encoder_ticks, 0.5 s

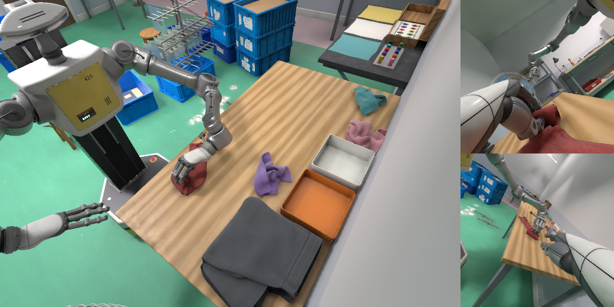R joints 45 99 -44 119 137 -47 -54, 509 -350 920, 7 20 -98, 32 92 21, 39, tips 30 105 101, 29 155 104, 5 166 110, -18 153 110. L joints 47 41 -42 95 129 -53 -66, 586 -1 837, -9 -66 -74, 10 74 -67, 6, tips 17 -43 132, 25 -64 134, 6 -66 134, -12 -63 131. Torso joints 604. Base. Camera 1083 -253 1601, -42 47 -78, 80 60 -7
2554,3170,1545,3397,3604,1508,1436,39,30,105,101,29,155,104,5,166,110,-18,153,110,2586,2516,1570,3132,3511,1444,1294,6,17,-43,132,25,-64,134,6,-66,134,-12,-63,131,604,0,0,2048

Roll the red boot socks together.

2555,3170,1545,3398,3605,1507,1436,40,30,104,102,29,155,105,5,166,109,-19,156,105,2640,2553,1507,3165,3463,1466,1366,4,17,-43,133,24,-63,134,6,-65,134,-12,-62,131,603,0,0,2048
